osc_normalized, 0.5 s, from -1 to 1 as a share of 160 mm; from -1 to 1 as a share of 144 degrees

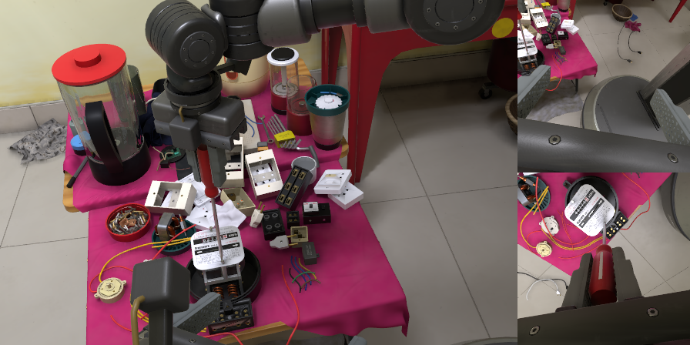R 433 -313 283, 0 0 -100, -86 51 0, 20. L 369 46 428, -45 -74 -49, -87 50 5, 110. Camera 371 296 808, -1 -75 -66, -99 8 -9

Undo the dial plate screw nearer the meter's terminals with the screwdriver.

[0.053, 0.006, 0.000, -0.002, -0.001, 0.432, 1.00, 0.000, 0.000, 0.000, 0.000, 0.000, 0.000, -1.00]
